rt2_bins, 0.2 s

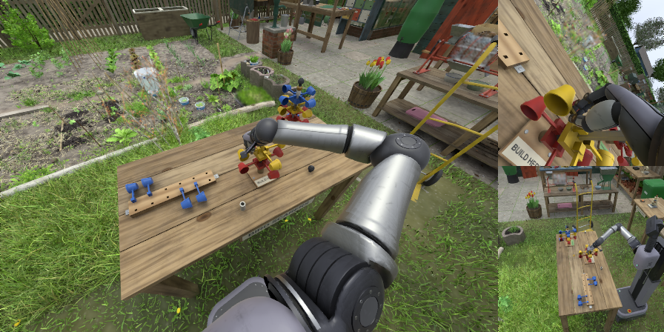R 507 -307 178, 4 -12 -99, 100 -5 4, 1, tips 13 32 104, 20 46 106, 6 45 105, -8 36 47. Base. Head -33 50. Camera 115 -45 645, 54 -35 -77, -54 -84 0

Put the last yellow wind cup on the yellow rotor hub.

0 128 128 128 128 128 128 255 128 128 128 128 128 128 128 128 128 128 128 128 128 128 128 128 128
